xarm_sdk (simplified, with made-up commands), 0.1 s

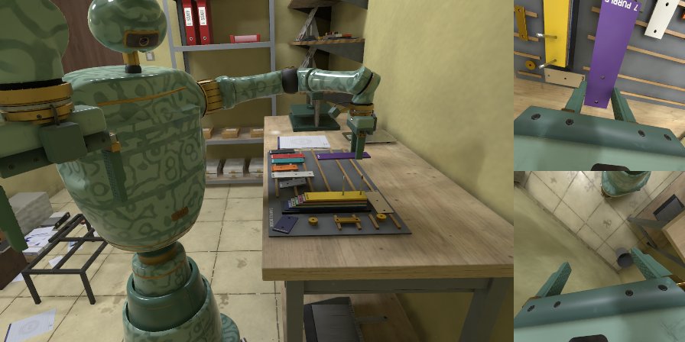R 386 -334 283, 0 0 -100, 0 100 0, 110. L 507 422 137, -1 1 -100, -54 84 1, 44. Base. Camera 753 -461 463, -53 75 -40, 82 56 -5
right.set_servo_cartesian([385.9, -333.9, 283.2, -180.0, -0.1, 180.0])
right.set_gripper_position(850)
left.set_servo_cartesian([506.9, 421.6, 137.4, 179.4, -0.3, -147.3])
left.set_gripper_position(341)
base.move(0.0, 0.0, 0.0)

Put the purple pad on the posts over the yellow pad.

right.set_servo_cartesian([385.9, -334.1, 283.1, -180.0, -0.1, 180.0])
left.set_servo_cartesian([520.4, 368.7, 137.3, 179.6, -0.3, -147.4])
left.set_gripper_position(271)
